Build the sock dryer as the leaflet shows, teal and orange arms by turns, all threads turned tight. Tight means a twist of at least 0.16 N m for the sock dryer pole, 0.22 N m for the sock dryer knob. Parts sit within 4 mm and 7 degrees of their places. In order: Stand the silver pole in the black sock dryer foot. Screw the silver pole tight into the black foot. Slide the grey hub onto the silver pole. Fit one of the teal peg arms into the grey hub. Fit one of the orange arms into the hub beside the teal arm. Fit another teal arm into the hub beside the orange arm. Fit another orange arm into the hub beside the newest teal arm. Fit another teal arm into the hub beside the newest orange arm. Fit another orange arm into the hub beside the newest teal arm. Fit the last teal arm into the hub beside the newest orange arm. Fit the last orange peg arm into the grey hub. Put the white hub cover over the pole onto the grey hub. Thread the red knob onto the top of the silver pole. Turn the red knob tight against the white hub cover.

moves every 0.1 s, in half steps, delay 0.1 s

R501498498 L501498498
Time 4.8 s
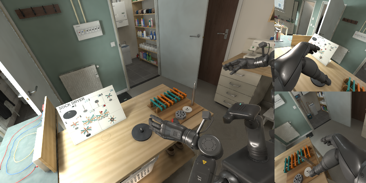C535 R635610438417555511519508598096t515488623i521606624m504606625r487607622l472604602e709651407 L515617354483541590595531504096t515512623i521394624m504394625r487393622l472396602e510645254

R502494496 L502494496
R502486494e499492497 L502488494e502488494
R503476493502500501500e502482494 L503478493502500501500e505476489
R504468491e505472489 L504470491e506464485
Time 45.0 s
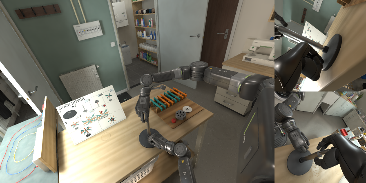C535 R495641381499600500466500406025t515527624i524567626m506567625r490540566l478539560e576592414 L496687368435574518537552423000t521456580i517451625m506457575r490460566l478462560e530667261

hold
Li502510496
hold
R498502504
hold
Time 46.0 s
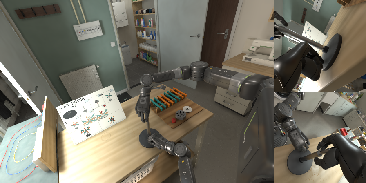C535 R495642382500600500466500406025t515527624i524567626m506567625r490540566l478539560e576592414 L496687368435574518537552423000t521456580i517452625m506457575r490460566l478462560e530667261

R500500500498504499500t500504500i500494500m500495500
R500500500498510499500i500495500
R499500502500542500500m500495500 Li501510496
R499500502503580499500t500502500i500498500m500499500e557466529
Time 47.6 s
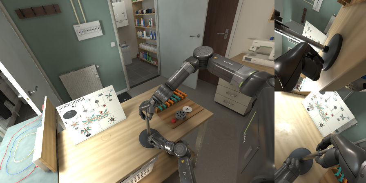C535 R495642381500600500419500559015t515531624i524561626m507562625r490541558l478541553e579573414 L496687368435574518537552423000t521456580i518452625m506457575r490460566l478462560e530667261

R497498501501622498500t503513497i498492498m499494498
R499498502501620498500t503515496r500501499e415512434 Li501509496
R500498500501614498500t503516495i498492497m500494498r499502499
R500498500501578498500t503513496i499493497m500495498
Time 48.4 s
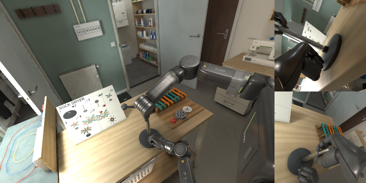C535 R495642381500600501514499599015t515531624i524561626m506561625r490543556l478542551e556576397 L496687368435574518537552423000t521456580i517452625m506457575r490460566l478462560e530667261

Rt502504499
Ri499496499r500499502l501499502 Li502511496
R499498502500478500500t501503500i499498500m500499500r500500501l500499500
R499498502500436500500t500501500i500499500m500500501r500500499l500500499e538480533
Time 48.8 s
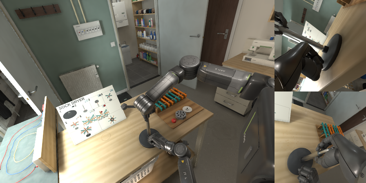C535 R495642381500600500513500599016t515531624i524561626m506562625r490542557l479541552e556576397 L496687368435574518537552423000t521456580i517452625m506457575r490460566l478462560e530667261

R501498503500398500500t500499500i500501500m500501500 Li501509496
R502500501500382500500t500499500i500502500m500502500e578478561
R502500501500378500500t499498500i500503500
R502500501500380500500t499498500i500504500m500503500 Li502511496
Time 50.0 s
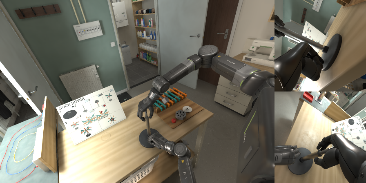C535 R495642381500600500404500471025t515527625i524567625m507567625r490541564l478540556e587574418 L496687368435574518537552423000t521456580i517453624m506457575r490460566l478462560e530667261

R497500501499422502500r500500502l500500502e486594503 Le501502498
R499500502500416500500r500500501e473598491 Li502510496
R499500502500404500500
R498500499500404500500l501500501
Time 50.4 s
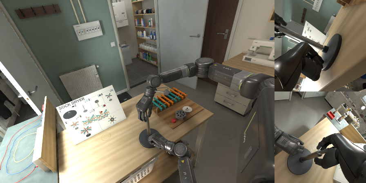C535 R495642382500600500434500424025t515527625i524567625m507567625r490540566l478540558e585590418 L496687368435574518537552423000t521456580i517452625m506457575r490460566l478462560e530667261

R496498498499438502500
hold
Rl500499501
R502500501
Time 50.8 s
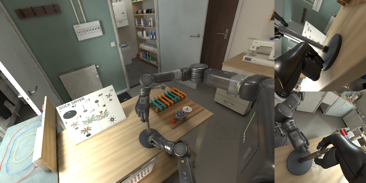C535 R494642381500600499466499406025t515527625i524567625m507567625r490540566l479540559e576595414 L496687368435574518537552423000t521456580i517452625m506457575r490460566l478462560e530667261

Rt500502500m500499500l500500501
R499500502500502500500t500506500i500496500m500495500
R497500501500508500500t500505500
R499500502501540498500i500496500m500496500
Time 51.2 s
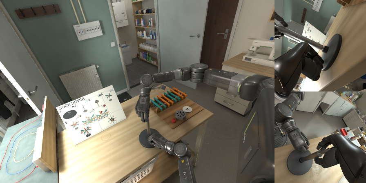C535 R495642382500600500465500406020t515530625i524566625m507564625r490540566l478539560e576595414 L496687368435574518537552423000t521456580i517452625m506457575r490460566l478462560e530667261

R500500500501578498500t500503499i499500500m500499500e559476529
R500498500500596500500t501514496i499496499m499495498r500500498l501500498e565458532
R501498498499592502500t502521492i499492497m499491495r500500497
R499500497499584502500t503523492i499490497m499489495l501500497
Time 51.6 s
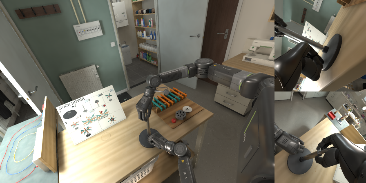C535 R495642382501600501424501435015t514532624i523563625m506562625r490540565l479539559e584591418 L496687368435574518537552423000t521456580i517452625m506457575r490460566l478462560e530666261

R497498497499578502500i498490497r500500497l501500497e517454505
R497498497500578500500t505522492i498490497m500489496r500500497
R497498497500578500500t505521492m500490496r500500497l500500498e488462493
R496498498500582500500t504519493i499491497m500491496r500500497l500500498
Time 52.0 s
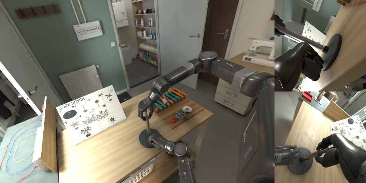C535 R495642382500600500401500485013t514533624i523563625m506561625r490540562l479539556e589582420 L496687368435574518537552423000t521456580i517452625m506457575r490460566l478462560e530667261

R496498498500590500500t504517495i499492498m500492497l500500498
R496498498500598500500t504515495i499493498m500493497r500501497l500501498e447494477
R494498498500606500500t503514495l500501498
R494498500500616500500t503513496i499495498m500495498r500501498l500501498e412496452
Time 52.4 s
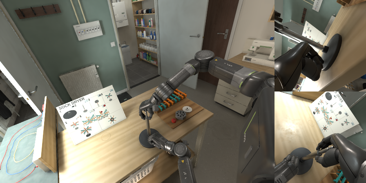C535 R495642382500600499411500546014t514533624i524563625m506561625r490540559l479540553e582580417 L496687368435574518537551423000t521456580i517452625m506457575r490460566l478462560e530666261

R496498500501620498500t503511497r500501498 Li502510495
R496498500503622499500i499496499l500501499e406506434
R496498500501620498500t504514496i499495499r499501499e411494428 Li502511495
R497498501501610498500r499501499e425492431 Li501509496
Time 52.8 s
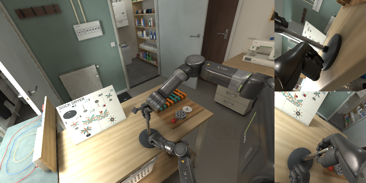C535 R495642381499600499473500596014t514532624i524562625m506561625r490542557l478541551e566580407 L497687368435574518537552423000t521456580i517451625m506457575r490460566l478462560e530667261

R497498501501570498500r499502499 Li501508497
hold
Rt504512496 Li501509497
Rt504511497 Li501510496
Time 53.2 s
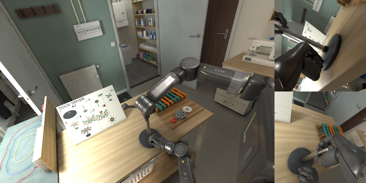C535 R495642381499600500513500599014t514533624i524563625m506561625r489543556l478541551e556579398 L497687368435574518537552423000t521456580i517450625m506457575r490460566l478462560e530667261

Rt504510497i499496498m500496498 Li502512495
R497498503501472498500t502505499i499498499m500498499 Li503514494
R497498503501426498500t499500500i500501500m500501500
R497498503501394498500t499499500e565478556 Li503514494
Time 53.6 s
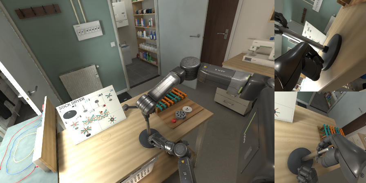C535 R495642381499600500501500600015t515532624i524563625m506562625r489543556l478541551e557579399 L497687368435574519537552423000t521456580i517451625m506457575r490460566l478462560e530667261

R499498502501380498500t500499500i500502500m500502500 Li503515494
R501500503500380500500t500499500i500503501m500502500e589490562
R501500503500380500500t500498500i500504501m500503500 Li503513494
R501498503500386500500t499498499i500501500e586502547 Li502512495
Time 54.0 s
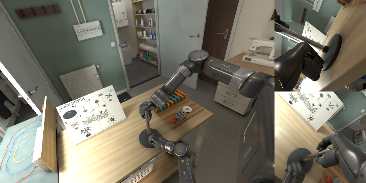C535 R495642381500600500428500569021t515529625i524566625m506564625r489543556l478541551e571576410 L496687368435574519537552423000t521456580i517453624m506457575r490460566l478462560e530667261

R500498500500396500500t499498499e568498533
R499500502500406500500t500498500m500501500r500498502l500499502e550494521
R497500503498414499500i500501500r500499504l501497503
R498500504498422499500r500498507l501498505
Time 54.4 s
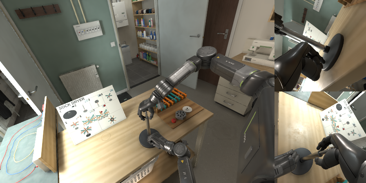C535 R495642381500600501400500505024t514527624i524566625m506566625r490542557l478541552e585575418 L496686368435574519537552423000t521456580i521454624m506457575r490460566l478462560e530666261

R497498503499426502500t501500500l501499503
R497498503499426502500r500500504l500500502e504546506
R497500503500422500500r500500502l500500502e490570502 Le503508499
R500500500500418500500r500500502e476584494
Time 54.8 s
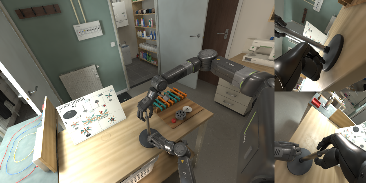C535 R495642382500600500411500455025t515527624i524567625m506567625r490541563l478539556e588580419 L496686368435574519537552423000t521456580i521455624m506457575r490460566l478462560e530667261

R500498500500406500500e454584481
R499502502500394500500r500500502l501500502 Li498509496
R498502499500416500500
R499498497499458502500r500499501
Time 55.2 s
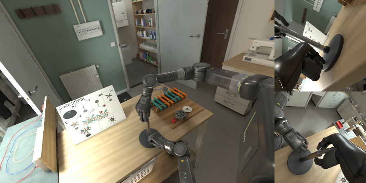C535 R495642382500600500456500410025t515527624i524567625m506567625r490541565l479539558e580595416 L496686368435574519537552423000t521456580i521455624m506457575r490460566l478462560e530667261

hold
Li499508496
Li498508496
Rt500504500i500497500m500496500
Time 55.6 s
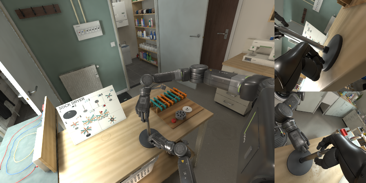C535 R495642381499600499466499406025t515527624i524567625m506567625r490540566l479539559e576596414 L497687368435574519537552423000t521456580i519454624m506457575r490460566l478462560e530667261

R497500501501504498500t500505500i500496500m500495500
R496500500501520498500i500496500 Li500507497
R496500500501558498500i500499500m500499500
R498500499502592501500t502519493i499492497m499492496r500500498l500500499e564472534
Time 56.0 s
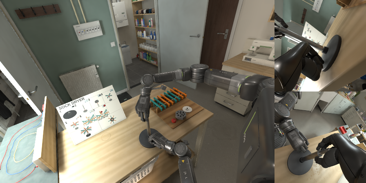C535 R495642382500600500456500410018t515530624i524563625m506563625r490540566l479539559e577596414 L497687369436574519537552423000t521456580i517453624m506457575r490460566l478462560e530667261

R500498500499596502500t504530487i498486495m499486493r500500497l501500497 Li501508496
R499498497499588502500t505531486i498485494m499486493
R497496497497582501500i497484494m500485493r500500497l501501497e524458510 Li501509496
R495496496500582500500t505528488m500486494r500500497l501500497 Le501496498
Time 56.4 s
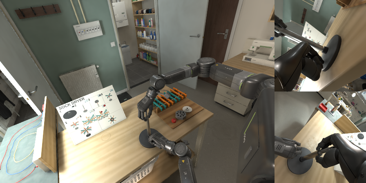C535 R495642382500600501411500454013t514534623i524562625m506561624r490540563l479539557e587591419 L497687369435574519537552423000t521456580i517452624m506457575r490460566l478462560e530667261

R497496497500580500500t505526489i497486495m500487494
R497498497500582500500t504523491i498488496m499489495r500500497l500500498
R495498496500590500500t504519493i498490497m499491496l500500498 Li501509496
R494496498500596500500t504515495i498492498m500493497r500501497l500501498e448492478 Li501509496
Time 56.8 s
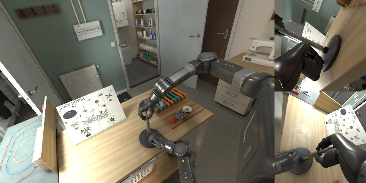C535 R495642382500600500400500508013t514534623i524562625m506561624r490540560l479539554e588583419 L497687369436574519537552423000t521456580i517453624m506457575r490460566l478462560e530667261

R494498498500604500500t504513496m500494498
R494498500500612500500t503512497i498492498r500501498l500501499e415494455
R494498500501618498500t503511497i499493498m500495498r500501499l500501499
R496498500501622498500r500501499e404502435
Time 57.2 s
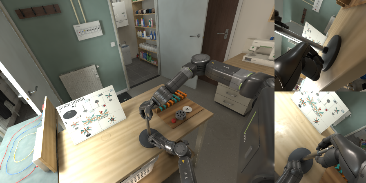C535 R495642382499600499431500572014t514532624i523562625m506560625r490541557l479540552e576583414 L497687369435574519537552423000t521456580i517453624m506457575r490460566l478462560e530667261

R496498500501622498500i499495498m500497498r500501499l500501499e408490429
R496498500502618496500t503511497m500497499r500501499e420474427
R496496500502582496500 Li501510496
R497496501502538496500t503513496i499493498m500496499r499501499e473488471
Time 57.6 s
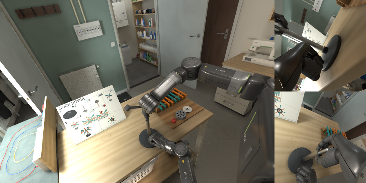C535 R495642381499600499504501600014t514532624i524562625m506561625r490542556l478541551e559581401 L497687368436574519537552423000t521456580i517452624m506457575r490460566l478462560e530667262

R499498502501510498500t504514496m500495498
Rt504515496i499492498m500494498 Li501509497
Rr500501500
R497498503501484498500t502509498i499495499m500497499
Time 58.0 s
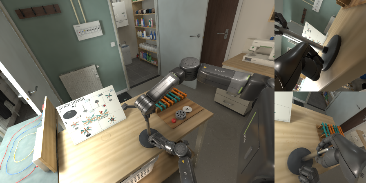C535 R495642381499600500513500599014t514532624i524562625m506560625r490543556l478542551e556579398 L497687368436574519537552423000t521456580i517453624m506457575r490460566l478462560e531667261

R497498503501442498500t500502500i500499500m500499500r500499500 Li500507497
R497498503500402500500t500499500i500501500m500501500r500499500e559478551 Li500508497
R497498501500382500500t500499500i500502500m500502500
R497498501501380498500t500499499i500503499m500503499
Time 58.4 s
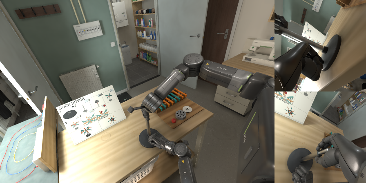C535 R495642382499600500468500595017t514530625i524563625m506561625r490542556l478542551e562577403 L497687368436574519537552423000t521456580i517453624m506457575r490460566l478462560e530667262

R500500500501378498500t500498499i500503500m500503500e591496558 Li500506498
R500498500500382500500m500503500
R497498501500392500500t500498500e575500538
R497500501500402500500m500502500r500498503l500499501e553492523 Li499505498
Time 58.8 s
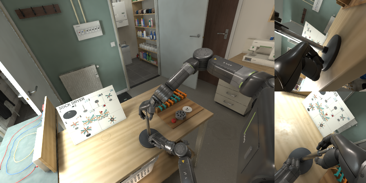C535 R495642381500600500409500542022t514528624i524566625m506565625r490542556l478542551e579576415 L497687368436574519537552423000t521456580i517453624m506457575r490460566l478462560e530667261

R497500503500410500500i500501500r500499506l501498505
R497500501500420500500m501501500r500499505l500499504
R495500502498426499500m501501500l501499506
R495500502498426499500r500500502 Li499505498
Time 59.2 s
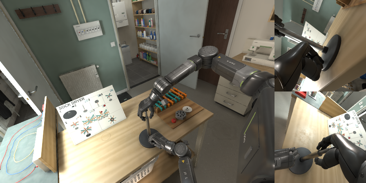C535 R495642381500600501402501483024t514527624i524567625m506566625r490541561l478540555e587575418 L497687368436574519537552423000t521456580i517453624m506457575r490460566l478462560e530667261

R495498502500424500500r500500502l501499504e493570506 Li499504498
R496498500499420502500r500500502l500500502e481584499
R498502499500412500500r500500502e467592486
R498502499500396500500r500500502l500500501
